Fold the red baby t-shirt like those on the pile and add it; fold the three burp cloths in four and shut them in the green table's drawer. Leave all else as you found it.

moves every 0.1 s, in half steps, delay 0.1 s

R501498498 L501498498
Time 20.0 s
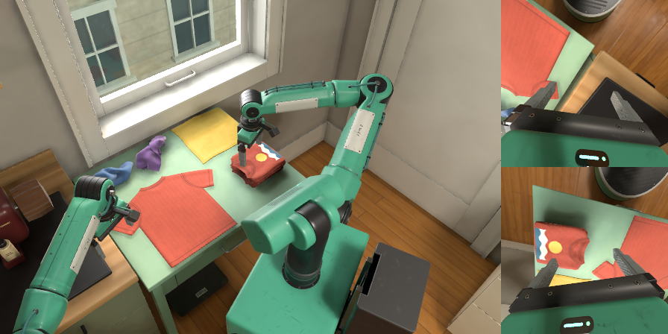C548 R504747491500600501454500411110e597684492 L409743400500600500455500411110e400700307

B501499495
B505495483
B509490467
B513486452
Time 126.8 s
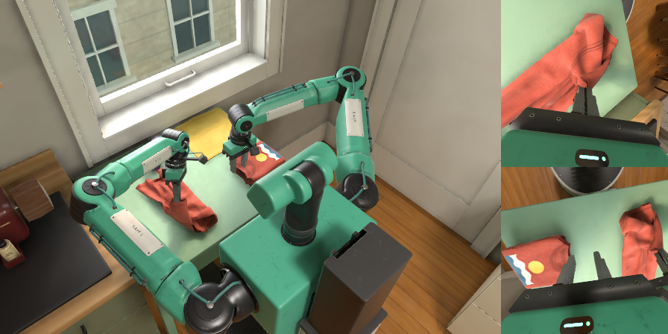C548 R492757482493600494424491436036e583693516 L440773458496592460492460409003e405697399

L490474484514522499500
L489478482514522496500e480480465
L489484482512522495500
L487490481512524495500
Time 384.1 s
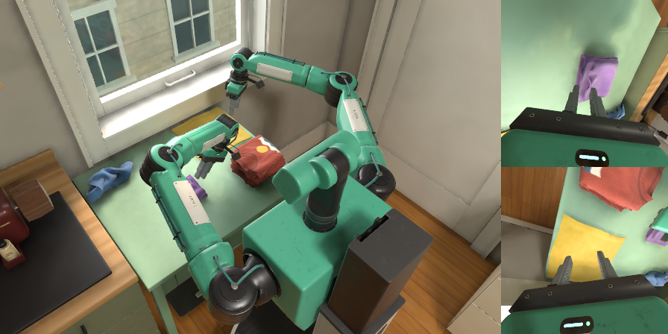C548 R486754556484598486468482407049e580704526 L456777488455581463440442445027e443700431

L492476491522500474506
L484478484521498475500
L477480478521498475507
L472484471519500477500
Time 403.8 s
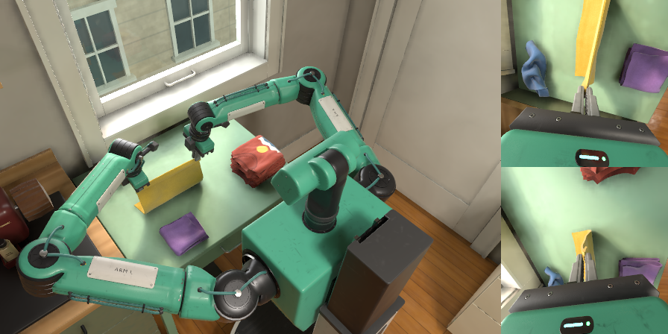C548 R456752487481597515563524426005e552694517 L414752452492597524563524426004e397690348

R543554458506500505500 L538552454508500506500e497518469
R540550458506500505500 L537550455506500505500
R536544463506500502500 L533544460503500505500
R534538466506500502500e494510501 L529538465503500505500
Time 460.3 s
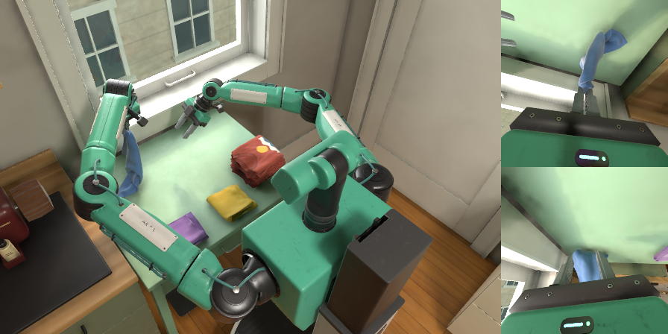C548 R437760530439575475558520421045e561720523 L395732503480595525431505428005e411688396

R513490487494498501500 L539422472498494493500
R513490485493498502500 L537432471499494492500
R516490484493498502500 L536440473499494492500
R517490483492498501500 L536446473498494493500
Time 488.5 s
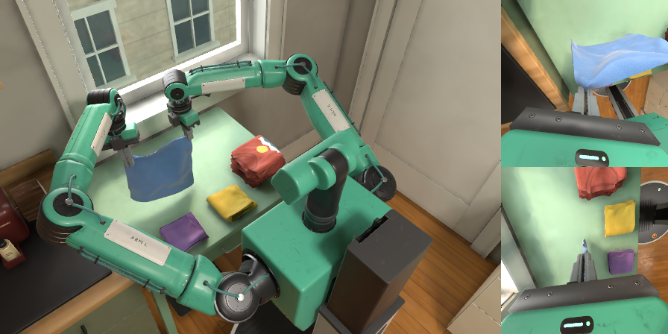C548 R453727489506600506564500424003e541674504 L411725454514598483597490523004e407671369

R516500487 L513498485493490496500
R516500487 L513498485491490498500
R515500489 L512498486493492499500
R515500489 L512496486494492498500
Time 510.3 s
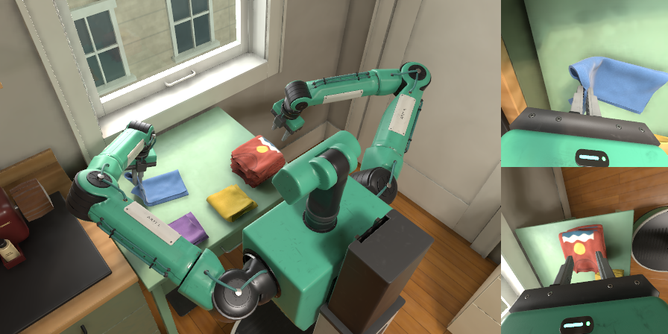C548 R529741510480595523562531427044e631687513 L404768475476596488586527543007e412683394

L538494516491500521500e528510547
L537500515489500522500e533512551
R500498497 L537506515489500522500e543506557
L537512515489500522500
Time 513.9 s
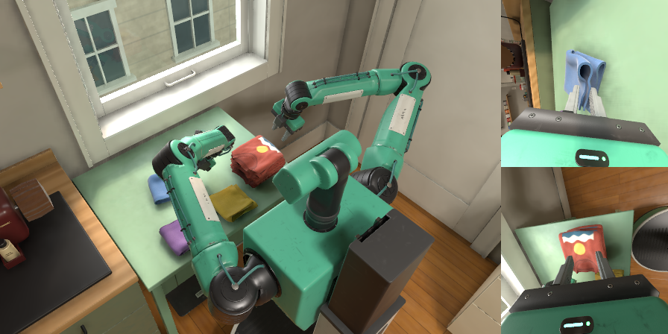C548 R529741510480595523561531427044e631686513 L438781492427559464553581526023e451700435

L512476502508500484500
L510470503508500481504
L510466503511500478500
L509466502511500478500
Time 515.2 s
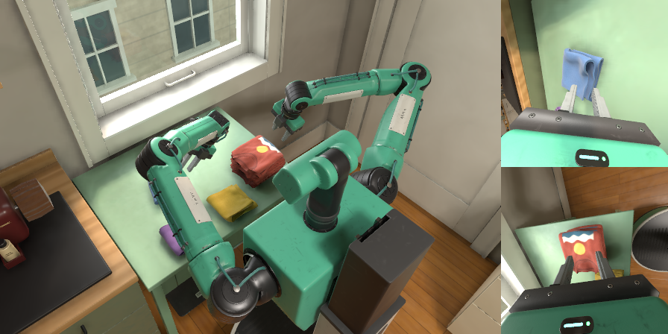C548 R529741510480595523561531427044e631686513 L442772493443577472569564534030e443692429

hold
L488498498505500491503
L478498498510500482507
L473498495511500478500
L474498497509502479503
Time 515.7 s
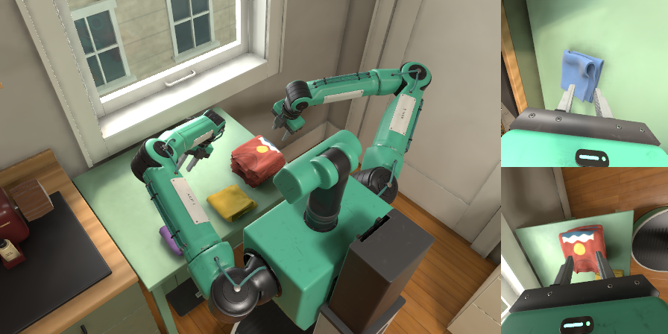C548 R529741510480595523561531427044e631686513 L440772493448581474573558536037e439691426

L476498498509502479500
L478498498511500481504
L478498498510500482500
L476498498508500481507
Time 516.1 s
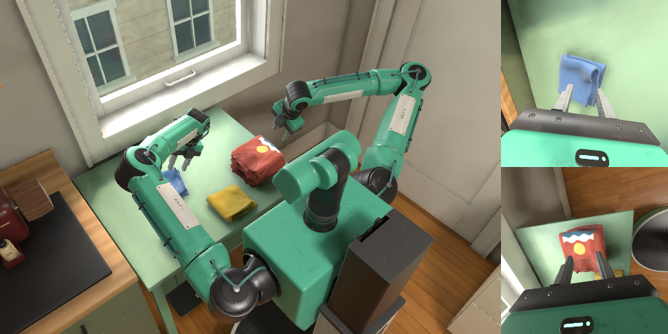C548 R529741510480595523561531427044e631686513 L435772493461590481581544539044e430691419

L473500498512500476500
L467500499515502473508
L466500497515502473500
L469500497513500475507
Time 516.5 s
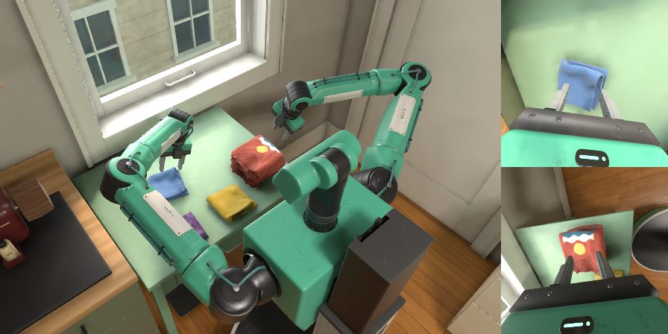C548 R529741510480595523562531427044e631686513 L429772493476597489587526541059e421694411

L473502498509500479500
L479504500507500482500
L482510500507500485500
L481520497507500488500
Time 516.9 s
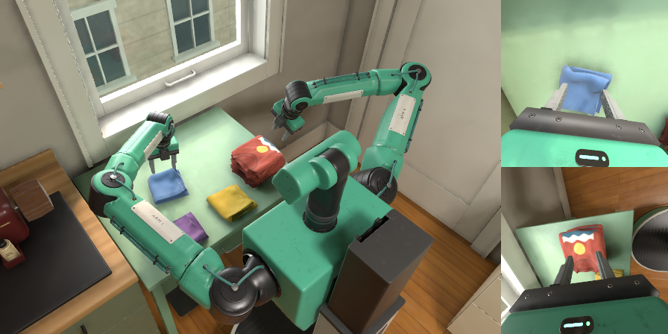C548 R529741510480595523562531427044e631687513 L423773494492600496590509543066e415698405

L486528498505500491500
L490532499502500494500
L496532499
L500528497
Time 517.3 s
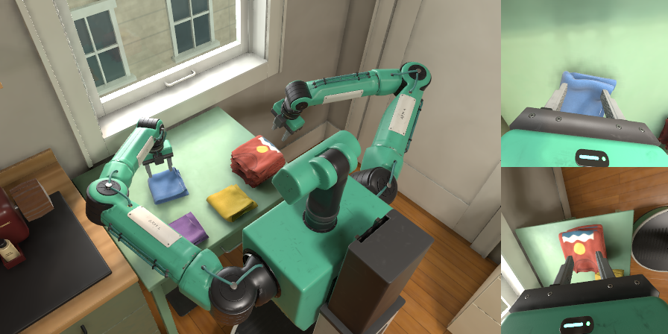C548 R529741510480595523562531427044e631687513 L420779494500600499590500543066e412704403

L500526497
L500524497
L500518497
L500514497
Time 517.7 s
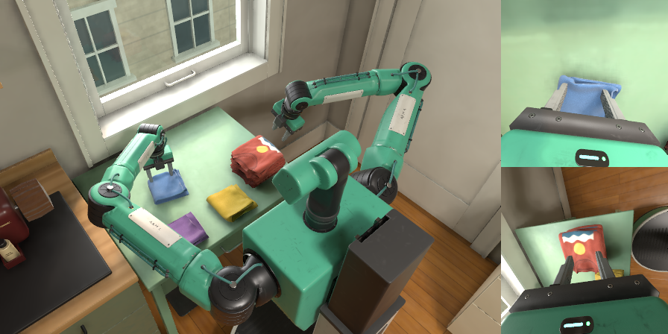C548 R529741510480595523561531427044e631687513 L419785494500600500590500543066e412707403

hold
hold
L500498497
L500490497
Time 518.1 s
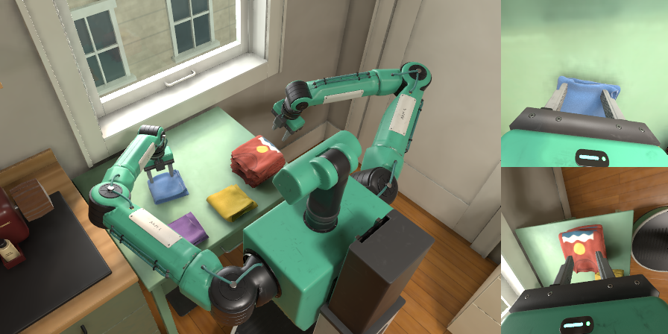C548 R529741510480595523561531427044e631686513 L419786494500600500590500543066e412707403

L500478497
L501466496
L501464496
L501472496501500498494
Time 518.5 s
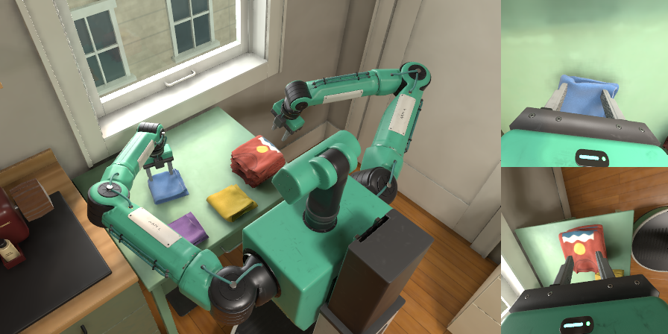C548 R529741510480595523562531427044e631687513 L419782494500600500590500543066e412705403

L499484494
L496490489503500497493
L497492479502500494500e490492484
L493494471504500493495e483496473
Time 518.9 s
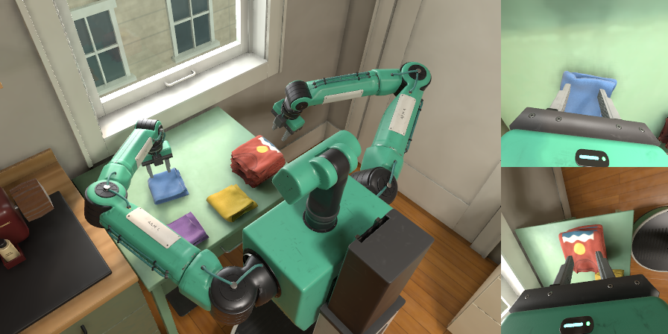C548 R529741510480595523561531427044e631687513 L419778493501600501590499543055e411704401

L493494465505500491500
L492496460505500488494
L492496454506500487500
L492498454506500487500
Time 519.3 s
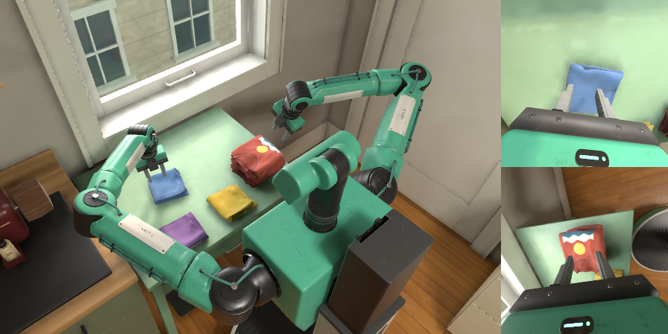C548 R529741510480595523562531427044e631687513 L418777486508600504590491542044e406703392

L496498471505500491500
L499498489
hold
hold
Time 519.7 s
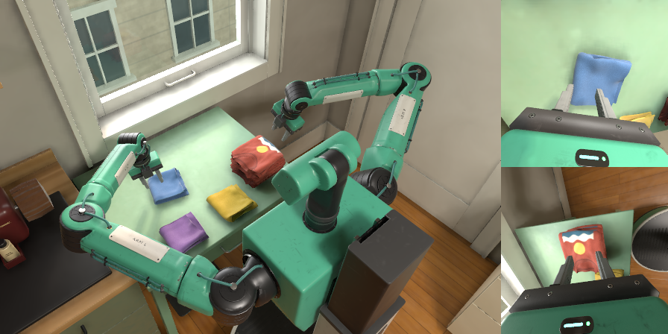C548 R529741510480595523562531427044e631687513 L417777480514599507589484542044e402704384

hold
hold
L497508497
L491518498
L491522498
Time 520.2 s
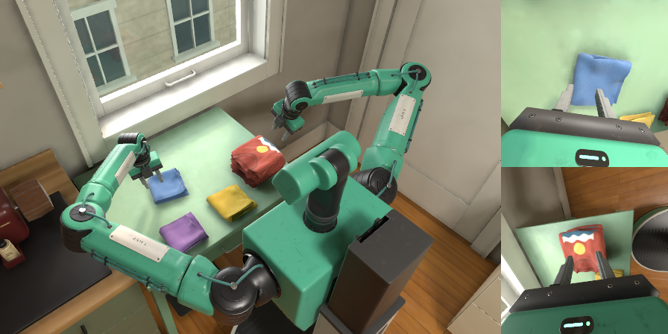C548 R529741510480595523562531427044e631687513 L416778480514599507589484542044e402705384

L494520498
L497520497
L500518497
L501518498
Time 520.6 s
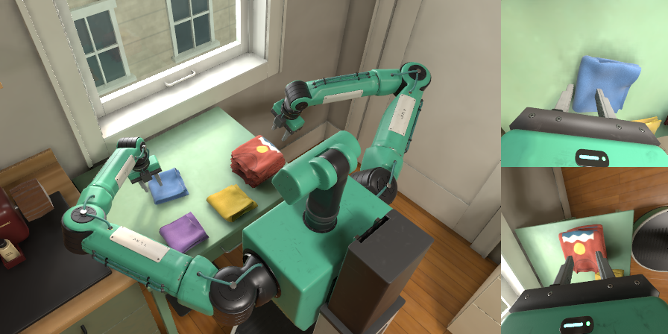C548 R529741510480595523562531427044e631687513 L415783480514599507589484542044e402707385

L501518498
L500518497
L500516497500500500495
L503510500501500498500
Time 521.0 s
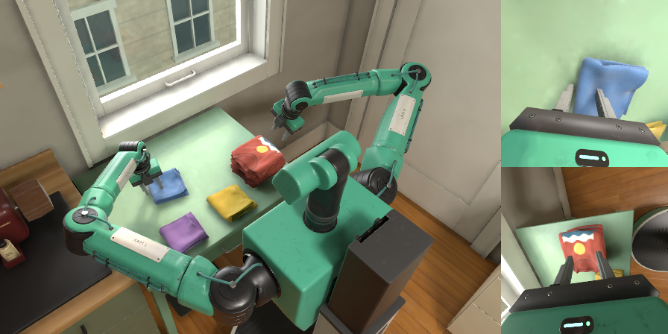C548 R529741510480595523562531427044e631687513 L415787480514599507589484542044e402710385

L506506499501500496491
L506504499501500496500
L506504499501500496494
L507504501504500495500
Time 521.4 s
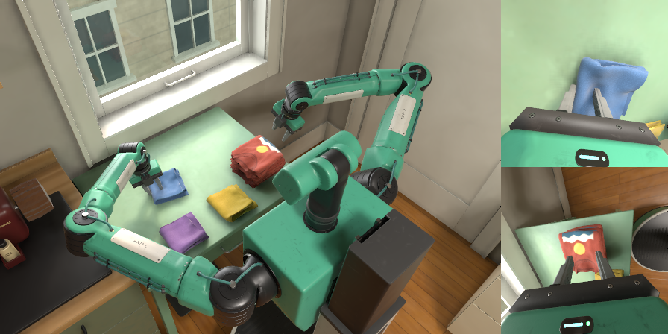C548 R529741510480595523561531427044e631687513 L416788480517598508589481542034e402711385

L506504499503500497494
L506504499501500496500
L506504499501500496493
L506504499502500494500
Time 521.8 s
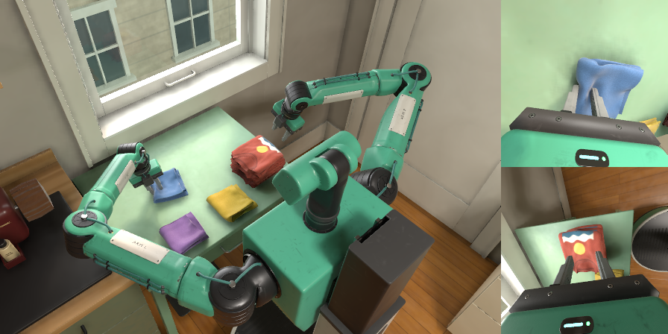C548 R529741510480595523562531427044e631687513 L417787481520598510588478541025e401712384

L506504499501500496490
L506504499501500496490
L506506499501500496491
L504506498501500498492
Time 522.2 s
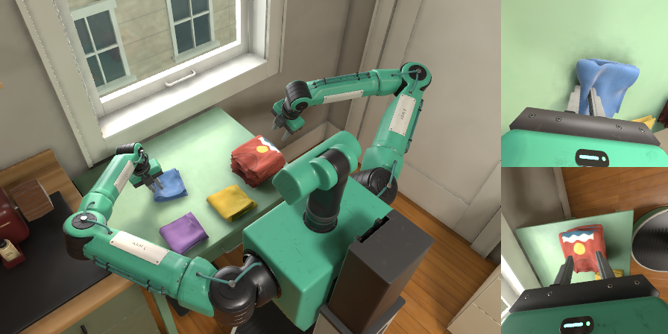C548 R529741510480595523561531427044e631687513 L418787481524596511587474541017e401713384

L504506498500500500492
L504506498500500500492
L503506497500500500492
hold
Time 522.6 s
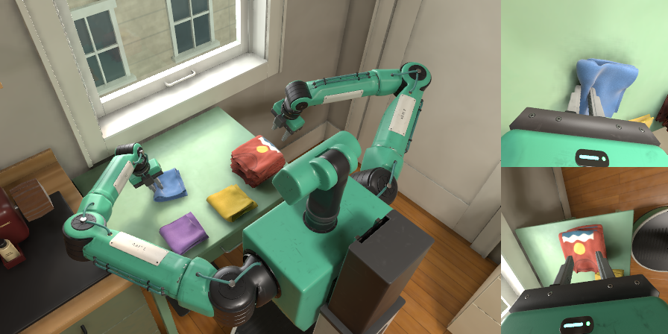C548 R529741510480595523562531427044e631687513 L418787481525596512587472541015e401713383

hold
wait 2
L503498497
L504490498
L504482498
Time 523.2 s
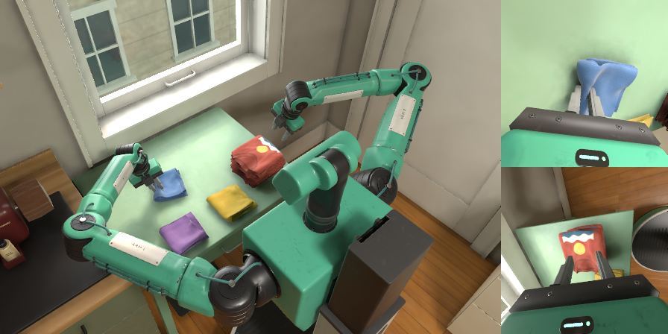C548 R529741510480595523562531427044e631687513 L418786481525596512587472541015e401713383

L506478499
L506474499
L506470499
L507468501
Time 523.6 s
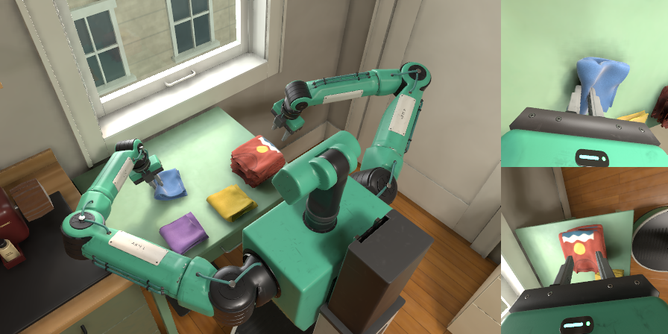C548 R529741510480595523562531427044e631687513 L419782482525596512587473541014e401711383

L507466504
L510464503
L513462506e507478511
L515460504
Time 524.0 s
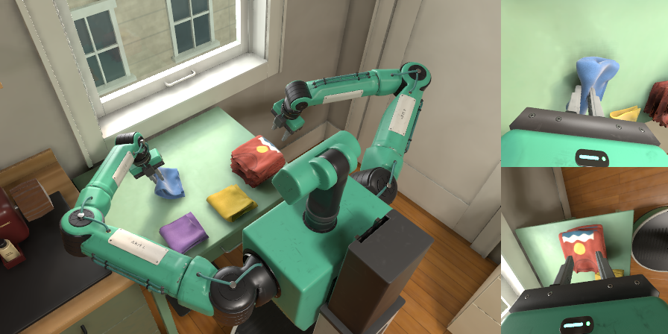C548 R529741510480595523562531427044e631687513 L421775483525596512587472541014e401708383

L515458504
L512458502
L508458499
L507458495
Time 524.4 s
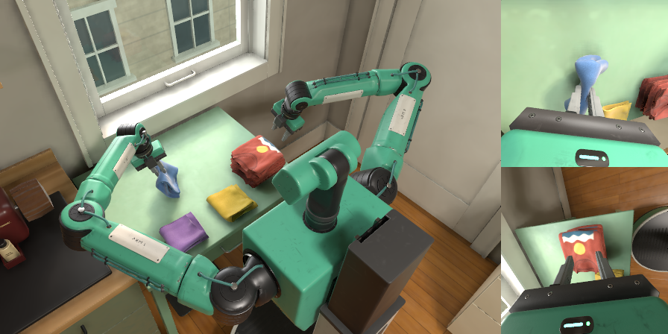C548 R529741510480595523562531427044e631687513 L424766484525596512587473541014e402703384

L506458492
L506458490
L507458488
L509462486
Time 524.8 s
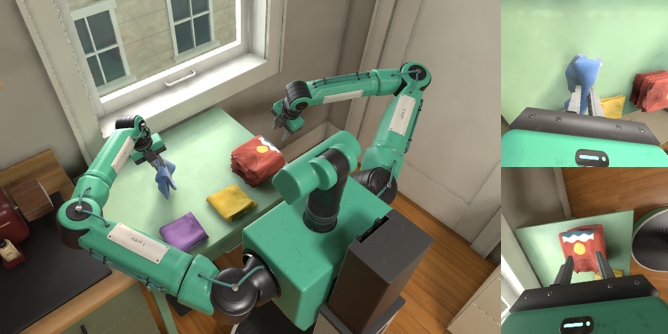C548 R529741510480595523562531427044e631687513 L425757483525596512587472541014e402699383

L510468485
L513476482498502499500
L512480479
L512482476
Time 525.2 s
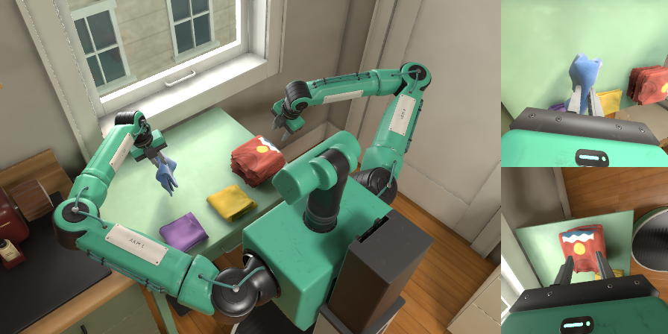C548 R529741510480595523562531427044e631687513 L427751480525596511587472541014e402696381

L515482473
L517484470
L517488467
L517492464e495488475
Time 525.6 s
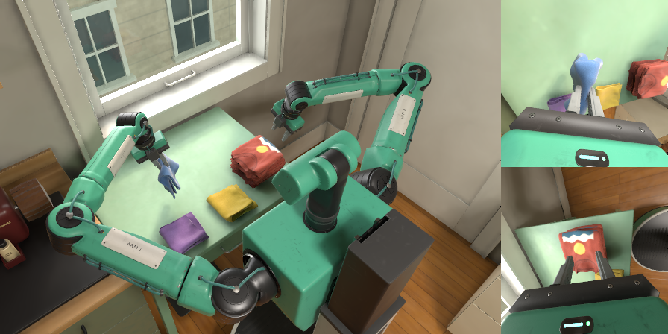C548 R529741510480595523562531427044e631687513 L431748474525596511587472541014e401694376

L518494466e495490475
L512496476
hold
hold
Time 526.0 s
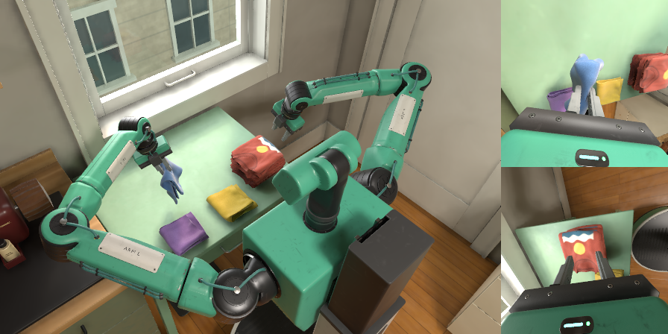C548 R529741510480595523562531427044e631687513 L433747469525596512587472541014e400692371

hold
hold
hold
L503498497
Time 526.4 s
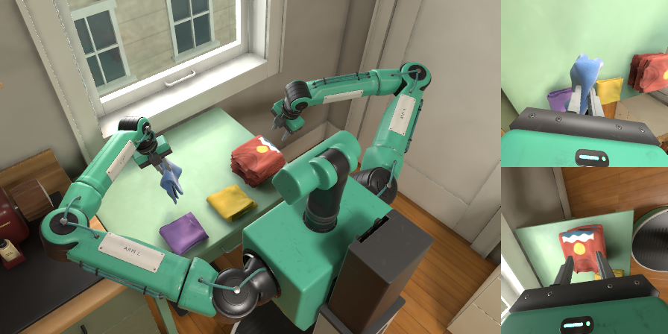C548 R529741510480595523562531427044e631687513 L433747469525596511587472541014e400692371

hold
L501496498
hold
L501498498
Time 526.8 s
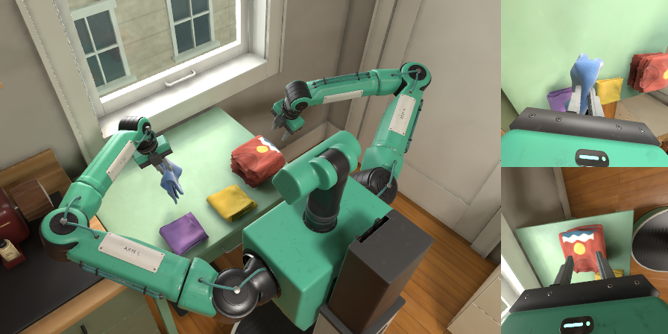C548 R529741510480595523562531427044e631687513 L434747469525596511587472541014e400692371

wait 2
B498500500
B490500500
B477500500
B464500499
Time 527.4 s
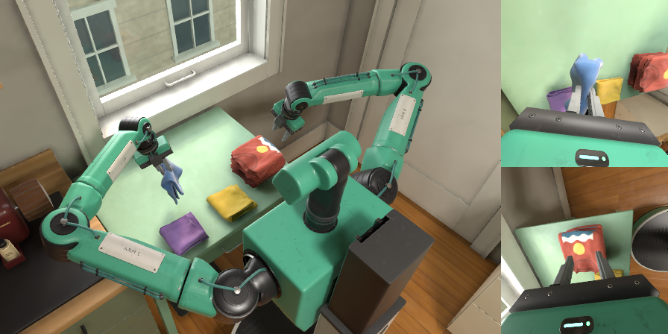C548 R529741509480595523562530427044e632687511 L434748468526596511587472541014e401692370

B453500499
B445500499
B440500499
B438500499
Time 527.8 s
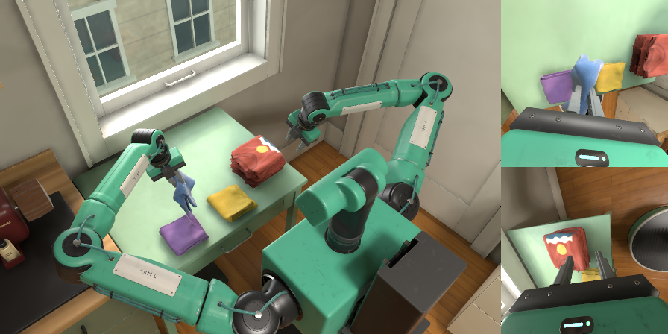C548 R543741494480595524561531427044e645687497 L448747453525596511587472541014e413692355

B438501499
B444501499
B450500499
B459500500
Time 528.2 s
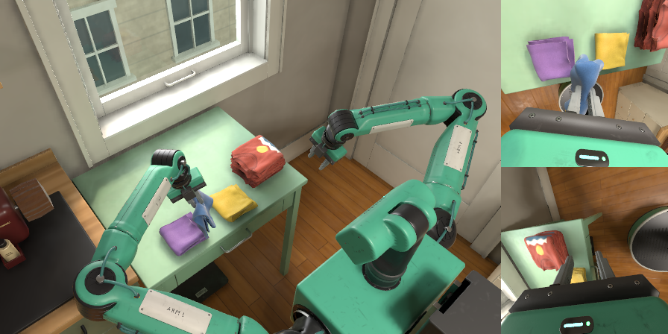C548 R560741474480595524561531427044e662687476 L465747433525596511587472540014e430692336

B472500500
B486500500
hold
hold
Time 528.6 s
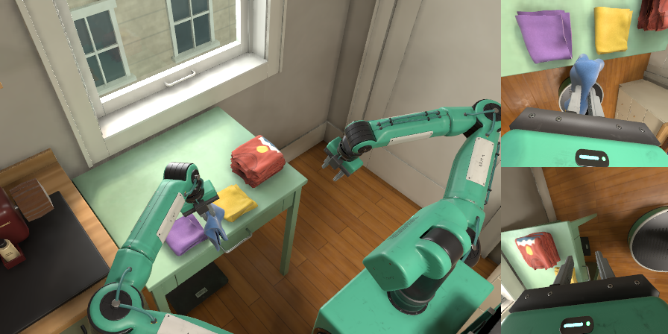C548 R568741464480595524561531427044e670687467 L473747423525596512587472540014e438692326

hold
hold
hold
hold
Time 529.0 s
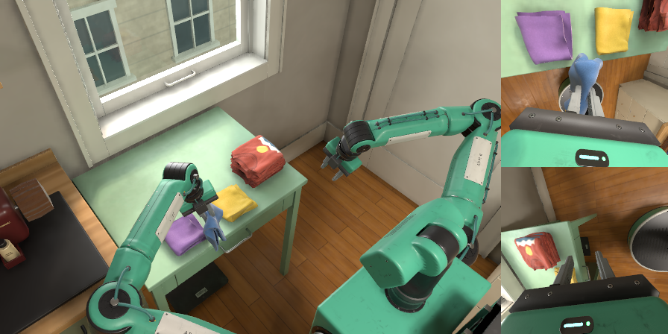C548 R568741464480595524561531427044e670687466 L472747424525596511587472540014e438692326

hold
hold
hold
hold
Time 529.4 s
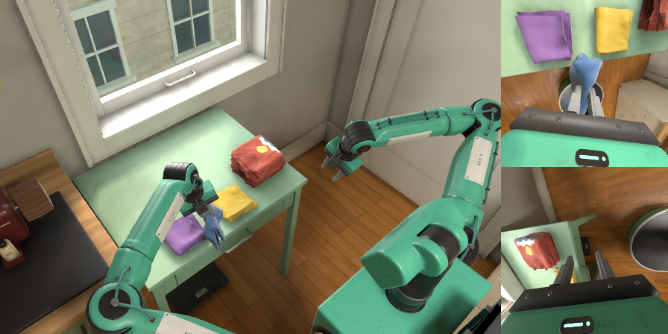C548 R568741464480595524561531427044e670687466 L472747424525596511587472540014e438692326

hold
hold
hold
hold
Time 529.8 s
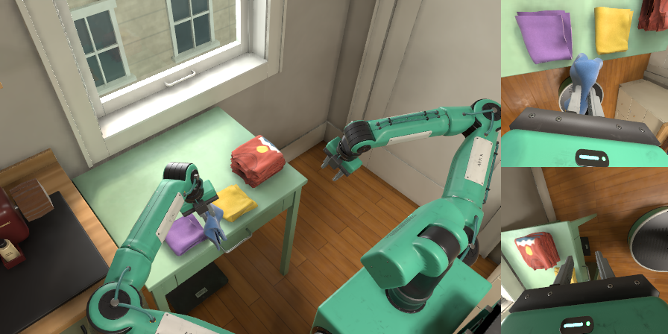C548 R568741464480595524561531427044e670687466 L473747424525596511587472540014e438692326

hold
hold
hold
hold
